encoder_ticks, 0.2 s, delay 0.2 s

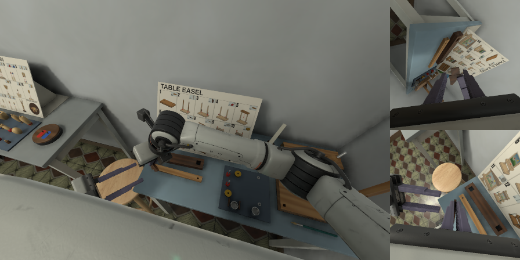R joints 58 -8 -81 89 -127 78 42, 329 223 867, 5 40 -92, 77 -60 -22, 7. L joints 29 85 -114 114 -117 -59 125, 280 268 843, 76 -61 -22, 62 59 52, 48. Torso joints 391. Base. Head 14 53. Camera 142 18 1352, 59 15 -80, 25 -97 0
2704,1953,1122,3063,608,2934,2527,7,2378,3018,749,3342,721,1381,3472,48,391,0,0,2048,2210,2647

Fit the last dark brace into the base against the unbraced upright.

2712,1956,1124,3071,609,2950,2542,0,2378,3018,749,3342,721,1381,3472,48,391,0,0,2048,2210,2647
